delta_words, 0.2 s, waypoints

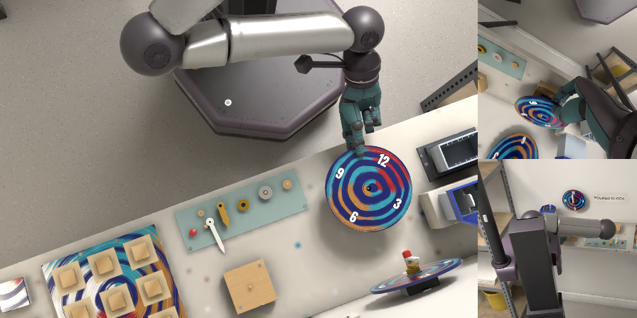R 230 1243 174, 18 18 -97, -3 98 18, 0, tips 15 41 123, 23 54 125, 6 54 124, -10 43 56, -22 42 51. Base. Camera 1320, 1 99 13, 100 -1 0

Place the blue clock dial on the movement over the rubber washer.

R left 1 tipaway 0t510549462i493470481m498474483r500499500l501500500 B500500500
